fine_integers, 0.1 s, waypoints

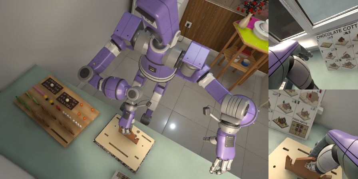R 436 67 130, 3 26 -97, 100 -7 2, 2, tips 15 38 125, 23 56 125, 6 56 125, -10 43 56. L 463 399 397, 0 0 -100, -86 -50 0, 96, tips 15 12 123, 21 -106 124, 4 -106 125, -13 -107 122. Base. Camera 802 145 1057, -55 -16 -82, -47 87 14
43630,6731,12956,-21596,-20264,-2996,231,1472,3841,12469,2312,5585,12529,631,5560,12534,-1011,4313,5584,46311,39934,39667,27215,-15665,47,9600,1506,1203,12307,2108,-10567,12423,400,-10621,12530,-1251,-10691,12154,0,0,0

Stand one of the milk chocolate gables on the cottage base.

43643,6721,12751,-21878,-19995,-3030,0,1511,5144,12045,2196,4926,12294,540,4820,12161,-1008,4225,5579,46253,39951,39764,27222,-15688,39,9600,1506,1203,12307,2108,-10567,12423,400,-10621,12530,-1251,-10691,12154,72,84,-8
